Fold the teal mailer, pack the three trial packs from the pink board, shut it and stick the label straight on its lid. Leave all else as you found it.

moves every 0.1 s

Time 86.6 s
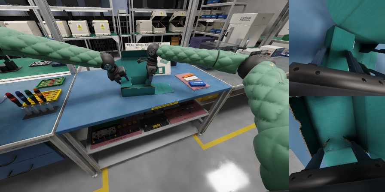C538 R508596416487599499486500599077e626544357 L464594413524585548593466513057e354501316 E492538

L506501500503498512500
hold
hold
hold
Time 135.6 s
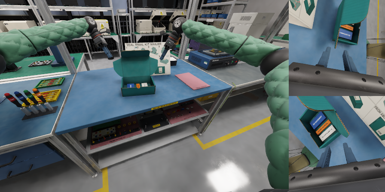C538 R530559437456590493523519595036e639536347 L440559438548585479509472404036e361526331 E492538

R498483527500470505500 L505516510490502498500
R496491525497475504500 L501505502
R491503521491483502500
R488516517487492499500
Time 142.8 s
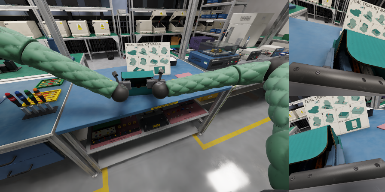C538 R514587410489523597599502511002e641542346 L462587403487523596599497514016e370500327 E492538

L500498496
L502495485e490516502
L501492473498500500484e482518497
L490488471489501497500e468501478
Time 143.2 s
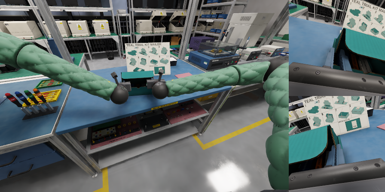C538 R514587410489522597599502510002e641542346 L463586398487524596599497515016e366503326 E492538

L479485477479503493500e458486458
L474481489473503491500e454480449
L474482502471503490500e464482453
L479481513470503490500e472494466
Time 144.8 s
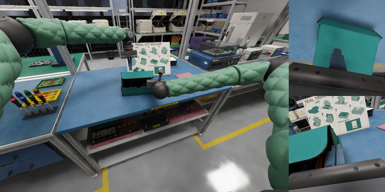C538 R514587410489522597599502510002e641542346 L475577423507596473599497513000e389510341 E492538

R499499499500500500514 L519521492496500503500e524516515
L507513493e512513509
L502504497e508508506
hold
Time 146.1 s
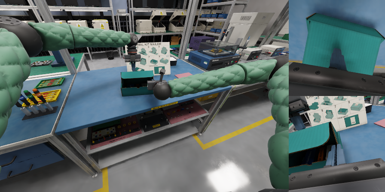C538 R515586400489533594599502511000e642540344 L481583421504595470599500513000e393513344 E492538

R493492473470498494500e497471497 L499501497
R487487468469498495500e492469500 L500503496
R478480468473499496500e480469508 L500504495
R469474472478500497500e470471515 L500504495
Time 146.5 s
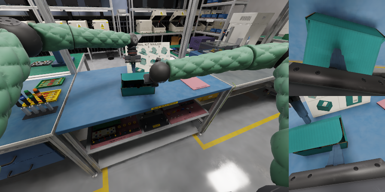C538 R508580388491568573599500513000e639526344 L481584420504595470599500513000e393513344 E492538

R461472482485500498500e460475520 L499503497
R459476493491500499500e458480520
R462493506495500499500
R469508515
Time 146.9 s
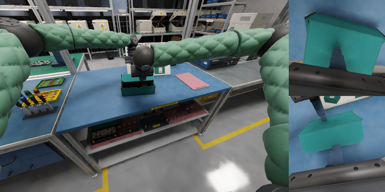C538 R493574387492577564599500512000e624517352 L481584420504595469599500513000e393513344 E492538

R482518517
R493517515 L500501498
R498515511 L500501497
R498513509 L500501497
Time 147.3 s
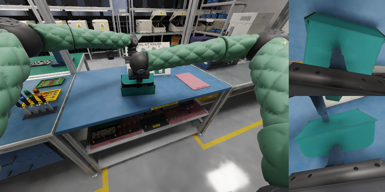C538 R490582393492577564599500513000e618521356 L481585420504595470599500513000e393513344 E492538

R498512508e496508504 L500501497
R497510510e497507504 L500501497
R497508509 L500501497
R498508507 L500502497
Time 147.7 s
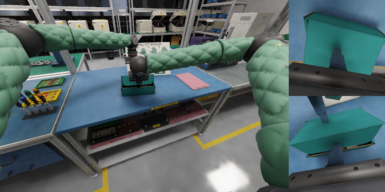C538 R489586397492577564599500513000e617524357 L481585419504595470599500513000e393513344 E492538

R499510503 L500504496
R500512499 L500506495
R500513496 L500508494
R501512496 L500508495
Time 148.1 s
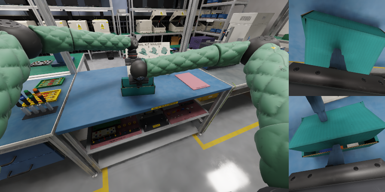C538 R489592397492577564599500513000e617527358 L481588418504595470599500513000e392514344 E492538

R500507497 L500505496
hold
L500501498
hold
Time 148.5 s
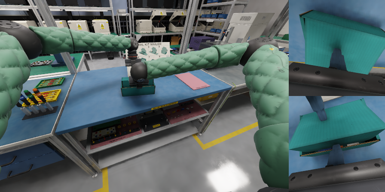C538 R489593396492577564599500513000e617528359 L482589417504595469599500513000e392515344 E492538

R501496498 L500501498
R509484488500498498500e508492494 L500503498504500500500
R520472479501495495500e519483486 L500506497508501501500
R537469483502489490500e538482475 L500506497512501501500
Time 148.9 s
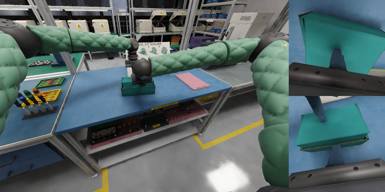C538 R494588392492576564599497516000e621524355 L482590417503597474599500512000e390514343 E492538

R552476493502484486500e551490466 L500507497513500501500e495494496
R561481502502481484500e557495459 L500508497513500502500
R561484506502481484530e555500457 L500507498512500502500
R559486513503482483500e552504458 L500507499510500501500
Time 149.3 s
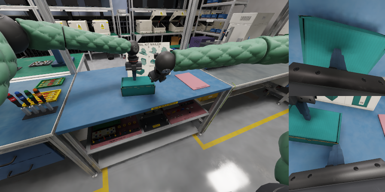C538 R520579392492576565586473543000e644520338 L482593417501600495599500512000e387509340 E492538

R555488518504483484500e544509461 L499507499508500500500
R555489522505483484500e540512461
R556491525506483484500e537514461
R555491526506483484500e533515463 L498504499
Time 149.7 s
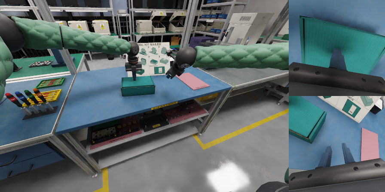C538 R541575401492573568567454558030e663524320 L482593417501600500599499512000e385507339 E492538

R552491524506484485500e528515466 L498503499
R533493515504489490500 L498501499
R511497505 L498500499
L498500499
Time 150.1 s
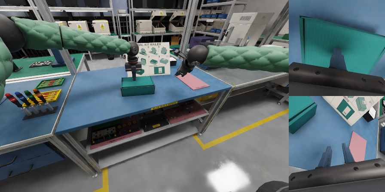C538 R555574408491571570550442565030e670528310 L481594417501600500599499512000e384508339 E492538

hold
hold
R500498498 L499500499501500501500
hold
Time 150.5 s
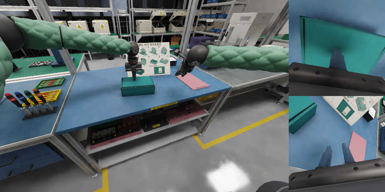C538 R555574408492571570550442564030e671528310 L481594417501600500599499512000e385507339 E492538

hold
hold
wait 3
R498499500
hold
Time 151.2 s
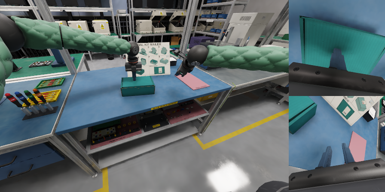C538 R555574408492571570550442564030e671528310 L481594417500600500599500512000e385507339 E492538

R499498499
hold
R505498510501498498500 L499496499
R514498532502494495500 L499488499499500500500
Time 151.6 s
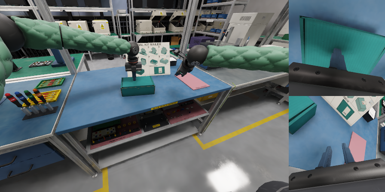C538 R556573410492570571549441564030e671528310 L481593417500600500599500512000e385507339 E492538

R522498548504491492500e496500506 L499481503495500499530
R525497552504490491500 L499479507490500499500
R525496553504490491500 L499479511485500498500
R525497554504490491500 L500477513481500497500
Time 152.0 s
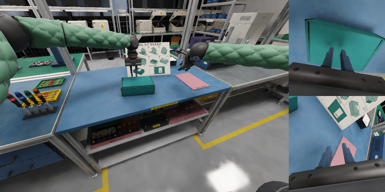C538 R565573428490569572535434567030e670528312 L481587419501600490599500512021e388509341 E492538

R525496554505490491500e490498515 L499478514479500497500e535521521
R525496553505490491500e488496516 L499478515479500497500e540521521
R524495551505490491500e486498519 L499482511484500498500
R524496551505490491500e484498521 L499491504492501499500
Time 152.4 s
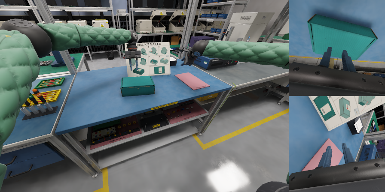C538 R577573454488566575513427567030e666527316 L481577426506591460599499513030e400515347 E492538

R524495551505490491500e482498523
R522495551505490491500e479499526 L499498498500500500500
R519498553505491492500e475501530 L499498498
R514501554505493494500e471503534
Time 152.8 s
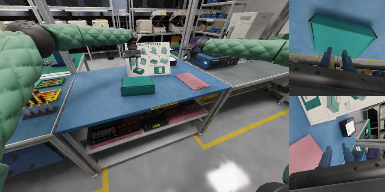C538 R587572476485562577494422562030e659526324 L481576426506591458599499512030e401515347 E492538

R506504554505495496500e467507537
R498506555506497498500e461510542
R492508554507499499500e457514543
R488509556507500500500e451518546
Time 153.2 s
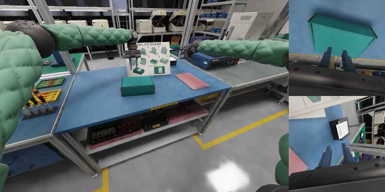C538 R588576500483557580488418556030e646528338 L481577426506591458599499512030e401515347 E492538

R489507542506500501500e459519537
R493503520
hold
hold
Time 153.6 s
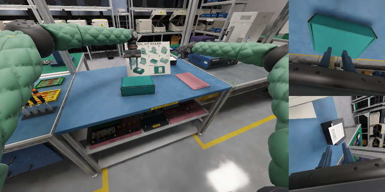C538 R586578511482553583489415552030e638531345 L481577425506591458599499512030e401514346 E492538

hold
hold
L499500500
R497499499 L499501500
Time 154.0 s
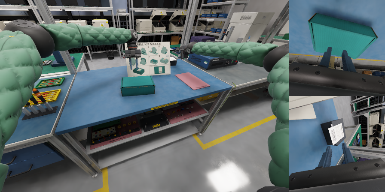C538 R585578511482553583489415552030e638531346 L481577426506591458599499512030e401515347 E492538

L498500500
hold
hold
hold
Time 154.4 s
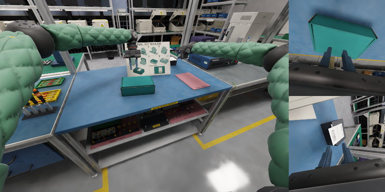C538 R585578511482553583489415552030e637531346 L481577426506591458599499512030e401515347 E492538

R498506503506501501500
R496513507512501502500
R493518509515500503500e495538509
R493517509515499503500e496552510
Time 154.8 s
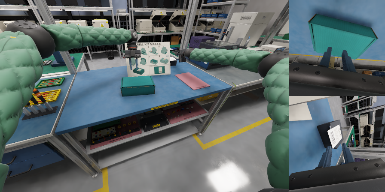C538 R583584515481539590492408538030e638538347 L481577426506591458599499512030e401515347 E492538

R495517509514500503500e494557509
R495516509514500503500e490561509 Le509509505
R494515515511500502500
R494514523507500501500
